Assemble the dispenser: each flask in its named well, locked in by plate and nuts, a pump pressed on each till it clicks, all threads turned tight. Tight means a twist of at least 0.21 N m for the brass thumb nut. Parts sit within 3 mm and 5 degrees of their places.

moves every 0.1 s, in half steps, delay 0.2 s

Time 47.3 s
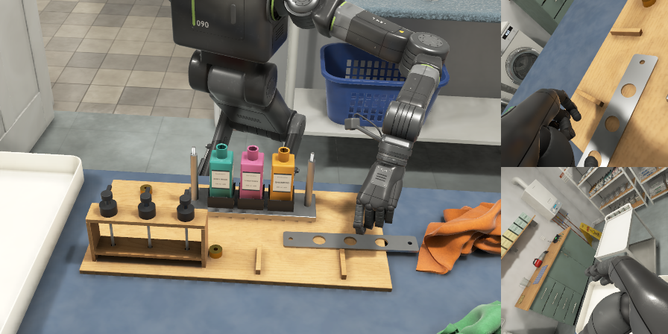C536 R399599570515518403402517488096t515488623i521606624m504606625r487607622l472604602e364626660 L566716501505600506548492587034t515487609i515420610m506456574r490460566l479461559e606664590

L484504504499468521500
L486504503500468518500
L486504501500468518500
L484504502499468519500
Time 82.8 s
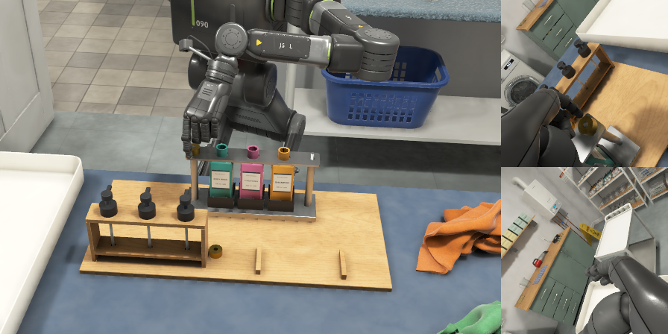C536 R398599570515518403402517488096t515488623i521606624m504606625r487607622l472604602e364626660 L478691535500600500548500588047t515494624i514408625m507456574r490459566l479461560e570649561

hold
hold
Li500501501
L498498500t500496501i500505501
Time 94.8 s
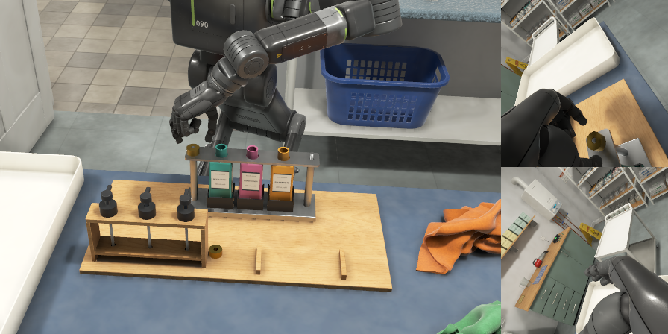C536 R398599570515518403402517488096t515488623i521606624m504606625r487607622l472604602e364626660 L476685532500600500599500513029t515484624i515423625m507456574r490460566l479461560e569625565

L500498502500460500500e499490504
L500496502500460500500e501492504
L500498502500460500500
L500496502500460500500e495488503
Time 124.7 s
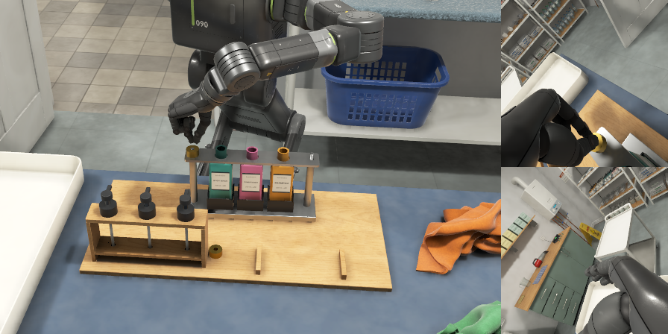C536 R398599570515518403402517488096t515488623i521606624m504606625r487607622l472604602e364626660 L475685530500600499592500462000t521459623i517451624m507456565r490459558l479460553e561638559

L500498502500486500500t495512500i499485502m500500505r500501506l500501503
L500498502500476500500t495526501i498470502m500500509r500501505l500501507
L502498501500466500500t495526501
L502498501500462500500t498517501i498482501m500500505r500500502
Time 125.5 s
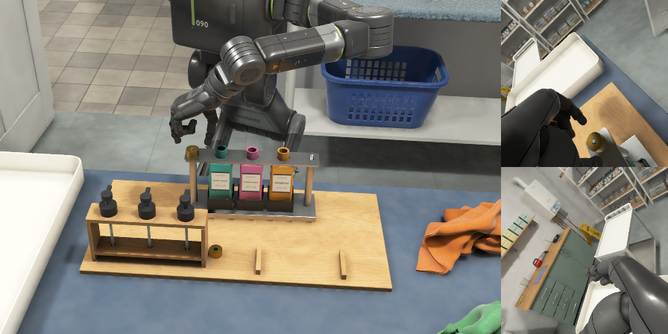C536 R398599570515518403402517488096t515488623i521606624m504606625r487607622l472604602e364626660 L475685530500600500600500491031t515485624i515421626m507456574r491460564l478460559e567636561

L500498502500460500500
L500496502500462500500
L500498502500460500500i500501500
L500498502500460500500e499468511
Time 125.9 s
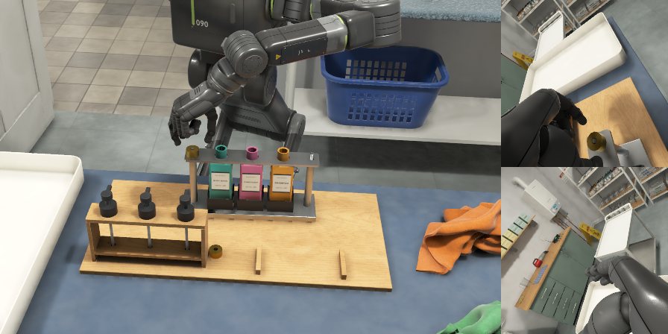C536 R398599570515518403402517488096t515488623i521606624m504606625r487607622l472604602e364626660 L475685530500600500598500519030t515485624i515422625m507456574r491460565l478460559e570631564

L500496502500460500500
L500496502500462500500
L501496504500462500500
L500498502500460500500
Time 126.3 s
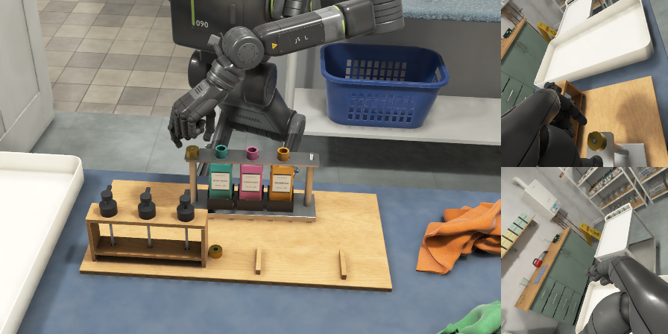C536 R398599570515518403402517488096t515488623i521606624m504606625r487607622l472604602e364626660 L475685530500600500589500545030t515484624i515423625m507456574r491460565l478460559e570625566

L500498502500460500500e483470506
L500498502500460500500
L500496502500460500500
L500496502500462500500
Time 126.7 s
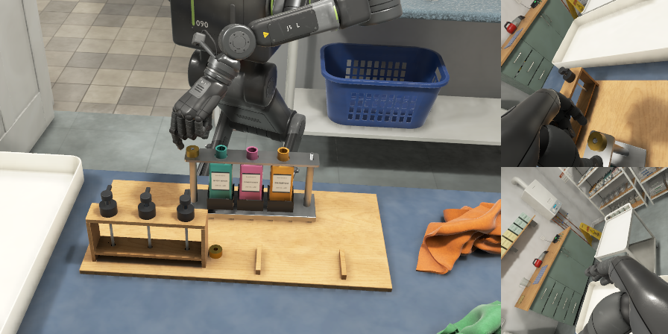C536 R398599570515518403402517488096t515488623i521606624m504606625r487607622l472604602e364626660 L475685530500600500571500570030t515484624i515423625m507456574r491460565l478460559e567619567

L502498501500464500500
L502498501500474500500
L500498502500482500500
L500498502
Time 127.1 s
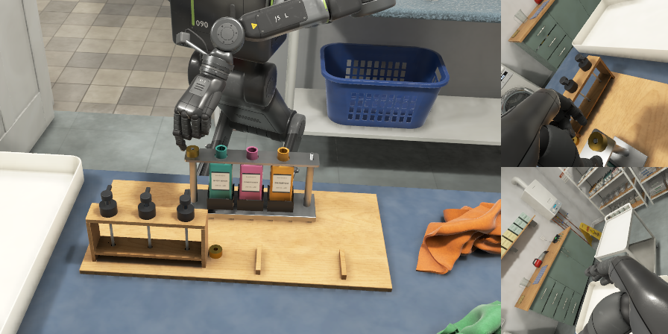C536 R398599570515518403402517488096t515488623i521606624m504606625r487607622l472604602e364626660 L475685530500600500551500586030t515484624i515423625m507456574r491460565l478460559e563616567

hold
hold
L502504501
L501512504
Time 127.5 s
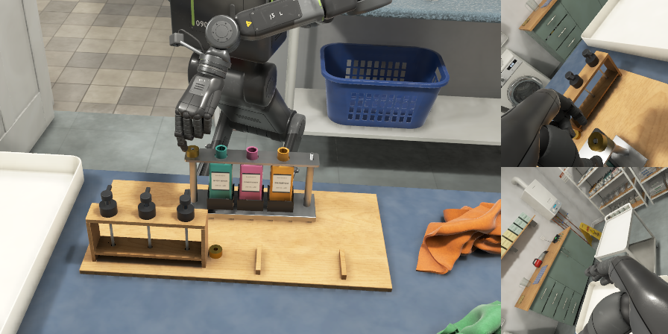C536 R398599570515518403402517488096t515488623i521606624m504606625r487607622l472604602e364626660 L475685530500600500546500589030t515484624i515423625m507456574r491460565l478460559e562616567

L501518504
L500520502
L500518502e502518491
L500514502e504522491
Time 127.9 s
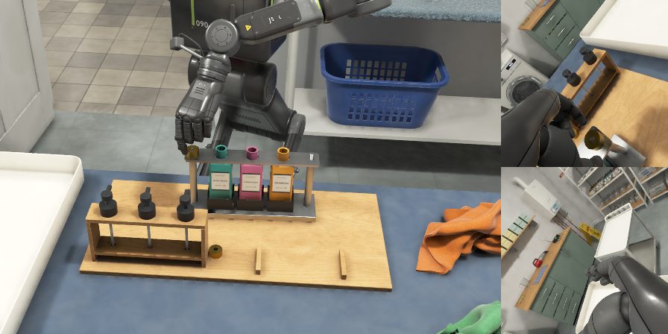C536 R398599570515518403402517488096t515488623i521606624m504606625r487607622l472604602e364626660 L475688530500600500546500589030t515484624i515423625m507456574r491460565l478460559e562617567

L502508501e504518493
hold
hold
hold
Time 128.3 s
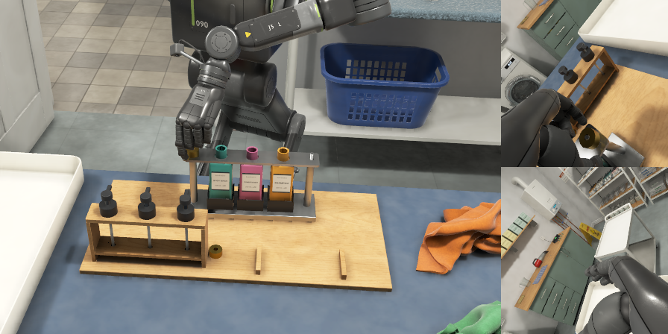C536 R398599570515518403402517488096t515488623i521606624m504606625r487607622l472604602e364626660 L475691530500600500546500589030t515484624i515423625m507456574r491460565l478460559e562620565

hold
Lt500495500i500505500
L500498500
hold
Lt500496500i500504500
Lt500489498i501511498m500500498r499499498l501500498
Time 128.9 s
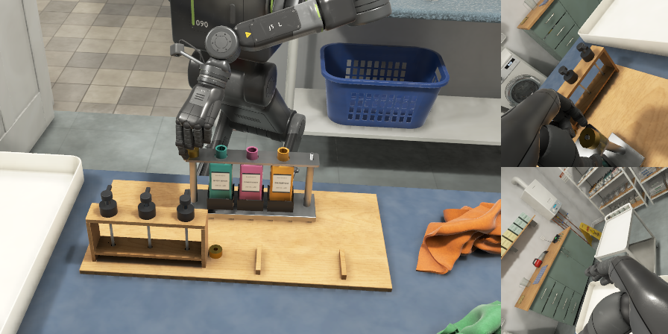C536 R398599570515518403402517488096t515488623i521606624m504606625r487607622l472604602e364626660 L475691530500600500546500589024t515480624i515427625m507456574r491460565l478460559e562620565

Lt500499500i500502500m499500500r499499501l500501501
Li500497500m500500501
Lt500503501i500498501
Lt501488497i501512497m500500499r500500499l501500499
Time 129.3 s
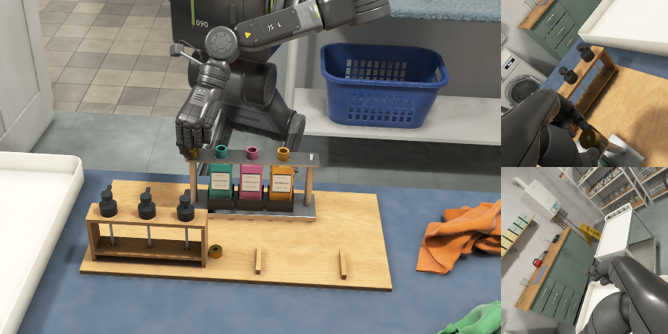C536 R398599570515518403402517488096t515488623i521606624m504606625r487607622l472604602e364626660 L475691530500600500546500589014t515474624i516433625m506457573r490460564l479461558e562620565

Lt502474493i503525492m500500497r500500497l501500497
Lt499497500i499499500m499500500r501500500l501500500
Lt500494499i501507499m500500501l500499500
Lt501482495i503519494m500500498r500500498l500499499
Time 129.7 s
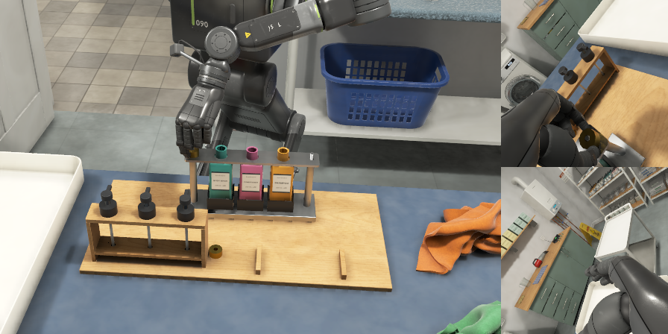C536 R398599570515518403402517488096t515488623i521606624m504606625r487607622l472604602e364626660 L475691530500600500546500589012t516472624i516434625m506457572r490460564l479461558e562620565

Lt503470488i505531487l501500497
Lm500500497l501500497
Lt502470488i504531487m500500497r500500497
Lm500500497l500500498
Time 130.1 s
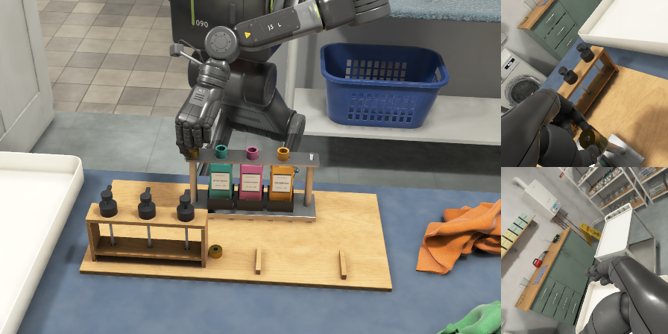C536 R398599570515518403402517488096t515488623i521606624m504606625r487607622l472604602e364626660 L475691530500600500546500589010t516471624i516435625m506456571r490460563l479461557e562620565

L504496501498508500500t503470488m500500497r500500497l500500498
L504498501498520500500m500500497r500500497l500500498
L504498501500530500500
L504498501500534500500m500500497r500499498l500499498
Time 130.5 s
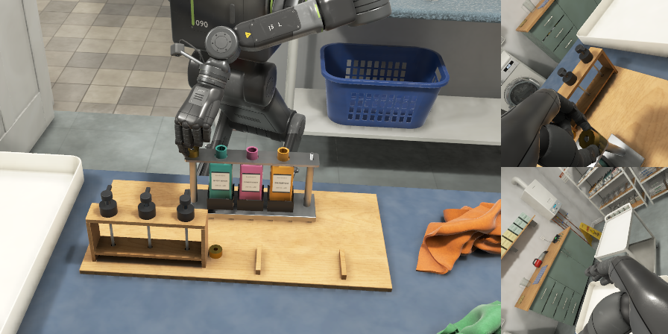C536 R398599570515518403402517488096t515488623i521606624m504606625r487607622l472604602e364626660 L475691530500600499552501586009t516470624i518436625m506456567r490460559l479461554e563621565

L504498501500536500500
L504498501500536500500
L504498499500536502500m500499498r499499499l500499499e519510503
L504498501500536502500
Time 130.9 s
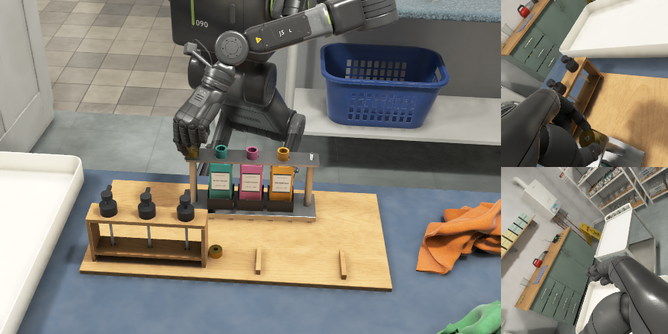C536 R398599570515518403402517488096t515488623i521606624m504606625r487607622l472604602e364626660 L475691530500600500568500573008t520470624i518436625m506456564r490459558l479460552e566623565

L502498501500536500500t496471488m500499499l500499499
L502498501500536500500i504530486r500499499
L504498501500532500500
L504498499500524500500
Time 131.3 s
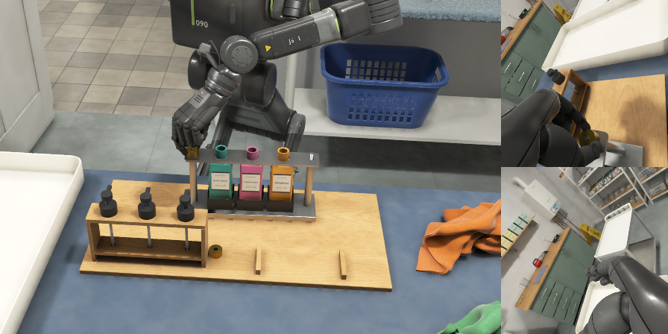C536 R398599570515518403402517488096t515488623i521606624m504606625r487607622l472604602e364626660 L475691530500600500584500554008t523469623i517436625m506455563r490458557l478459551e569626565

L504498499500516500500t492473488r500499499
L504498501500512500500
L504498501500512500500
L504498501500514500500t490473488
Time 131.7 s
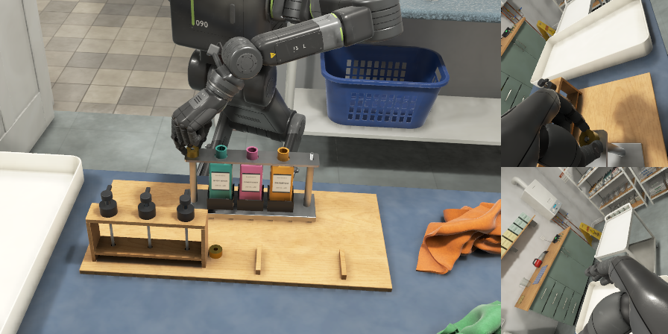C536 R398599570515518403402517488096t515488623i521606624m504606625r487607622l472604602e364626660 L475691530500600500591500542008t524469623i515436625m506455563r490457556l478458551e570629564

L502498501500514500500
L502498501500514500500t489473488
L502498501500514500500
L502498501500514500500t488472488i506531485
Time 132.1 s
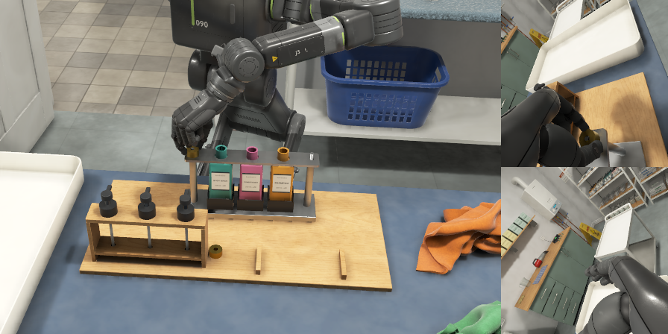C536 R398599570515518403402517488096t515488623i521606624m504606625r487607622l472604602e364626660 L475691530500600500594500534008t523469623i515436625m506455563r490457556l478458551e570631564

L502498501500512500500
L503498497498512500500
L506498492498516500500e500506498
L506498492500526500500e495510495
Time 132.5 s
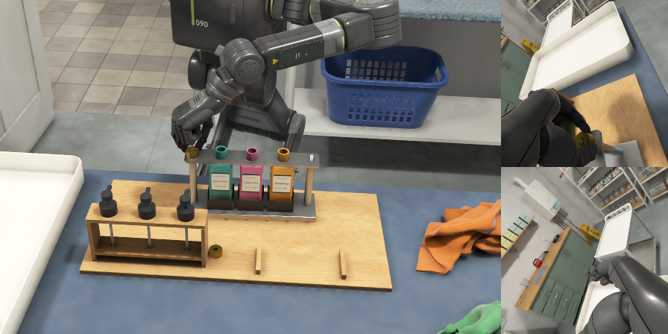C536 R398599570515517403402517488096t515488623i521606624m504606625r487607622l472604602e364626660 L474691531500600500597500526005t515467623i516439624m506455563r490457556l478458551e570633563

L504498491500532500500
L499496494500534502500t507476490i502511496
L496496493499536502500t507476490
L494498493499536502500i502512495
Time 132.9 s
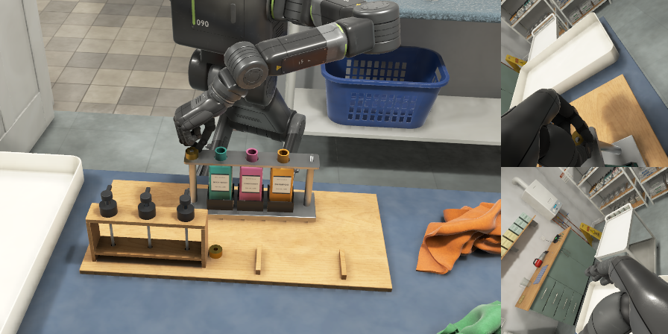C536 R399599570515518403402517488096t515488623i521606624m504606625r487607622l472604602e364626660 L476691531500600500600500508000t511461621i519455618m506455563r490457556l478458551e570635563

L492498494t505475488i503514492
L492498494500508500500t504474488i503515492
Lt504473488
Li503515491
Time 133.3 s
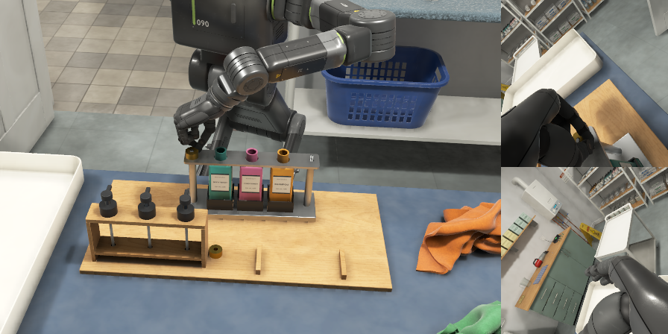C536 R399599570515518403402517488096t515488623i521606624m504606625r487607622l472604602e364626660 L476691531500600500599500489000t515460622i519456620m506455563r490457556l478458551e567639561

L498500499500500500500t504472487i503516491
Lt504472486i503516490
Lt504472486i503517490
Lt505471486
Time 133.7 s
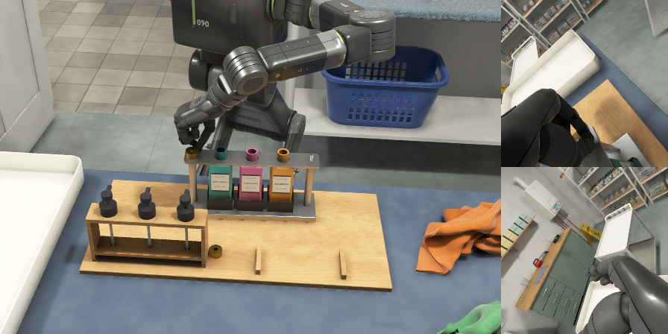C536 R399599570515518403402517488096t515488623i521606624m504606625r487607622l472604602e364626660 L477691532500600501599500488000t514460622i519456620m506455563r490457556l478458551e568639561

hold
Li503518489
hold
L494498493t503502502i498490505m500501512r500503510l501503509
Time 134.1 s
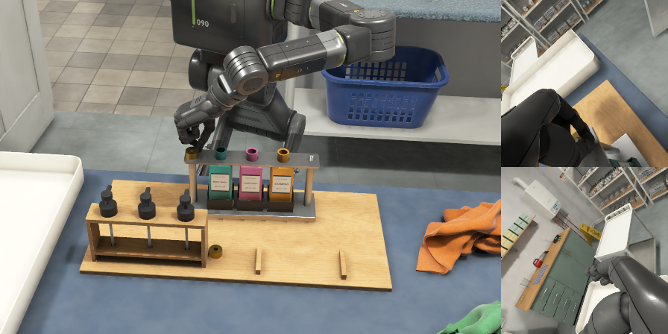C536 R399599570515518403402517488096t515488623i521606624m504606625r487607622l472604602e364626660 L477690532500600501599500488000t512460623i519456621m506455563r490457556l478458551e568639561

L494492493i498492505
L494486493i498493504
L496478493t502487496i500501499m500500501r500500502l500499501
L496474493t504471489i503515492m500500497r500499498l500499498
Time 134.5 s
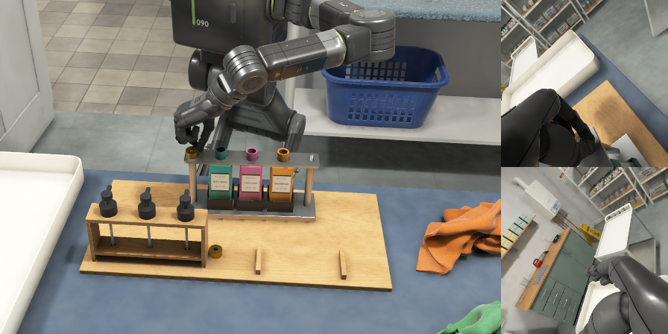C536 R399599570515518403402517488096t515488623i521606624m504606625r487607622l472604602e364626660 L476690532500600501599500488000t514464625i518455623m506457573r490460564l479461559e568639561

L497474495t506462482i505525484r500500497l501500497
L499478494t506467484i505523486m500500497r500500497l501500497
Lt508468484i505525485m500500497r500500497
L500494502m500500497r500500497l500500498
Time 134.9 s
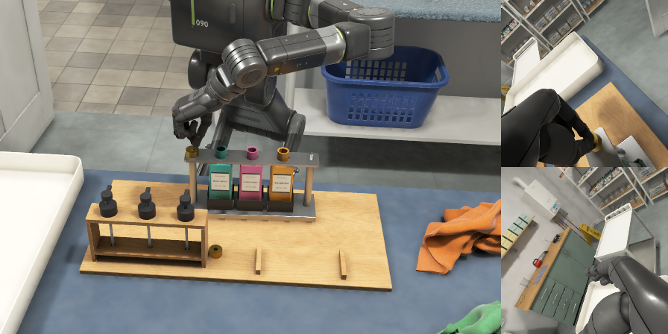C536 R398599570515518403402517488096t515488623i521606624m504606625r487607622l472604602e364626660 L476686531500600501599500488000t510458623i518454623m506456571r490460563l479461557e567637561

Li503514491m500500497r500500497l500500498
Lt509480489m500500497r500500497l500499498
Lm500500497r500499497l500499498
Lt509481490m500500497l500499498
